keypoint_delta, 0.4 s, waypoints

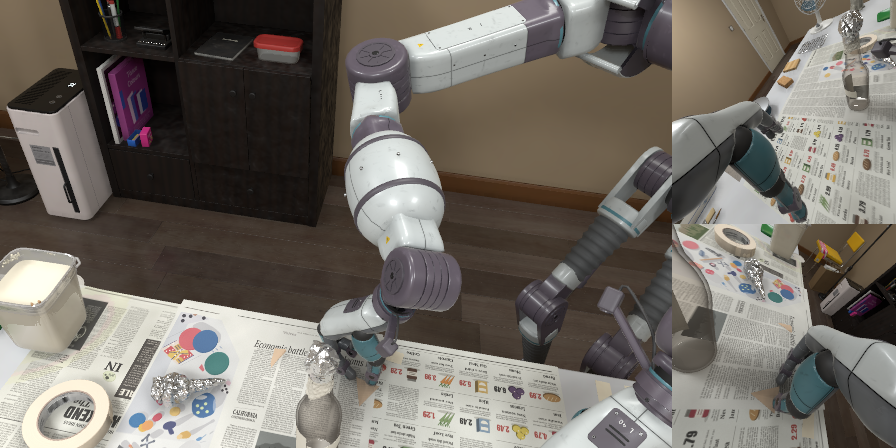R 71 750 503, 17 98 -12, -83 20 52, 9, tips 19 28 154, 29 60 150, 9 55 93. L 265 591 240, 0 100 0, 81 0 58, 119, tips 21 13 152, 30 -130 154, 6 -130 154. Camera 766, 4 65 76, 100 -5 0

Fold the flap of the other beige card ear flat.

R511499493491504506483502511t500500500i500500500m500500500 L500500500
